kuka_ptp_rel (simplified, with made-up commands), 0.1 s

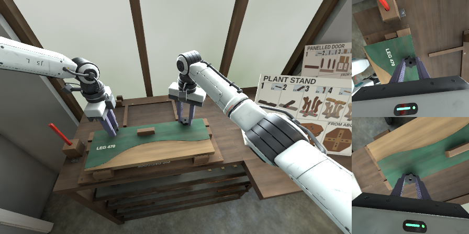R joints 70 -11 -50 41 43 -100 56, 576 10 87, 0 0 -100, 29 96 0, 35. L joints -59 144 31 92 -61 53 132, 498 300 88, 1 0 -100, 98 18 1, 35. Torso joints 376. Base. Head 6 46. Camera 150 8 546, 69 7 -72, 10 -100 0

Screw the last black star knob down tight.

R: GRIP(24.6)
L: PTP_REL {A1 -0.18, A2 0.12, A3 0.18, A4 -0.46, A5 0.47, A6 0.48, A7 -0.24}
L: GRIP(0.0)
